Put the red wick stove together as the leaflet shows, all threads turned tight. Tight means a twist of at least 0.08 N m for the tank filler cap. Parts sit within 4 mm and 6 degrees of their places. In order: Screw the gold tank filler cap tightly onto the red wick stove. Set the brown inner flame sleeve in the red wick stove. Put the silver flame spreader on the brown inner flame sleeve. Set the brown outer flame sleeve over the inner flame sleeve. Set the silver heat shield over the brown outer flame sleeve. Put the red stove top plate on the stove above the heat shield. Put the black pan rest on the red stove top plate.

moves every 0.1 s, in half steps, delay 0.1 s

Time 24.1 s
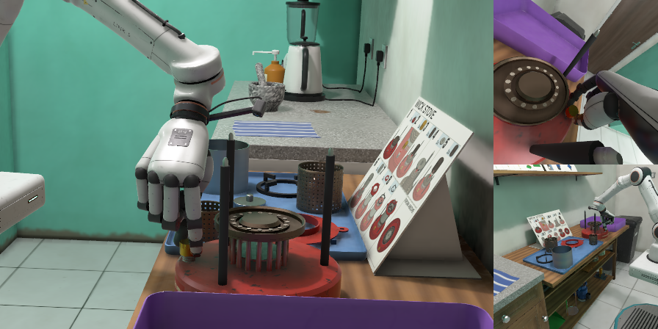C513 R482601529501600499482499402000t504554676i539585678m509563598r486559588l469559579e396493600

Rt511504499i493492497
Rt511505498i492492496
Rt512506498i492491496
Rt512508497i492491496
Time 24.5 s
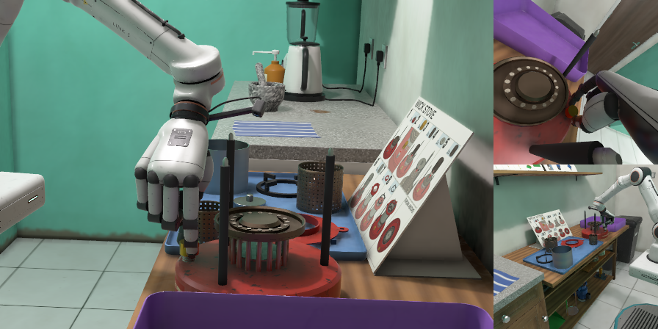C513 R482601529501600499482499402007t510548676i533589678m509563598r486559588l469559579e396493600

Rt512509497i493490497
Rt511511497i495489497
hold
Rt502498499i498501499
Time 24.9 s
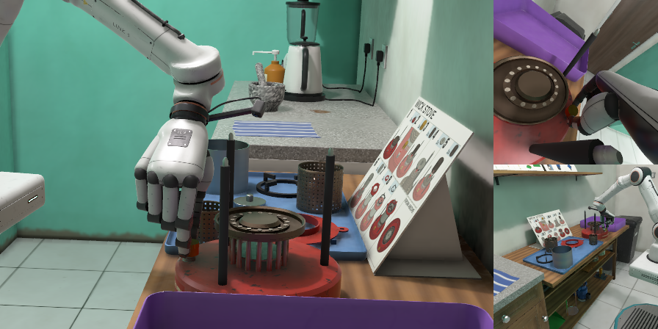C513 R481601529500600499482499402012t520545677i523592678m509563598r486559588l469559579e396493600

Rt500495499i499504499
Rt498496500i502503500
Rt491499500i508501500
Rt485504500i515496500
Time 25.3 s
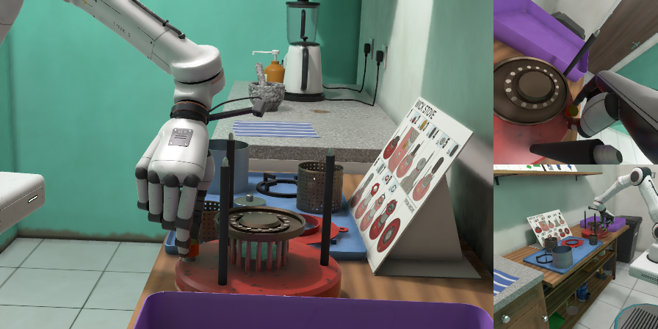C513 R482601529501600499482499402018t520540676i523595678m509563598r486559588l469559579e396493600

Rt483508500i516492500
Rt489509500i511491500
Rt498510500i503491499
Rt506511499i496489498
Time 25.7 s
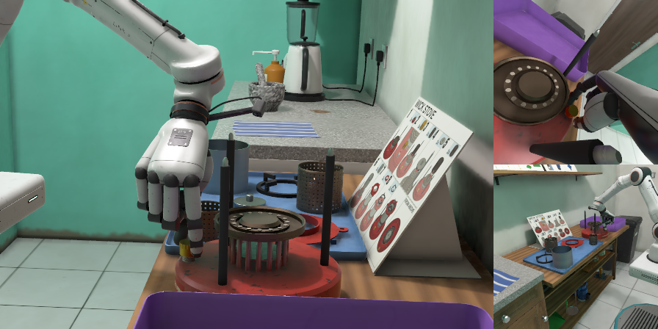C513 R482601529501600499482499402005t501549676i542586678m509563598r486559588l469559579e396493600

Rt508511499i493488497
Rt509506500i494491498
Rt509505499i494492497
R496500503t510505499i494492497
